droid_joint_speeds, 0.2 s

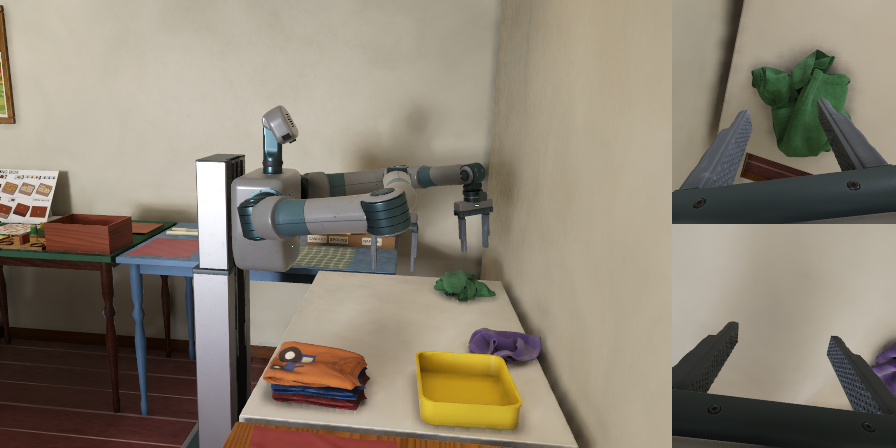R joints 102 35 -85 127 -76 94 3, 450 -122 981, 0 0 -100, 100 0 0, 101. L joints 94 33 -83 80 86 -97 -17, 726 227 964, 11 3 -99, -90 -43 -11, 75. Torso joints 620. Base. Camera 480 -1741 1472, -12 97 -22, 99 13 2

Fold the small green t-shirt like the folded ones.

[0.00, 0.00, 0.00, 0.00, 0.00, 0.00, 0.00, 0.21, -0.07, -0.12, 0.01, -0.21, -0.02, -0.02, 0.56, 0.46, 0.001, 0.000, 0.000, 0.00]
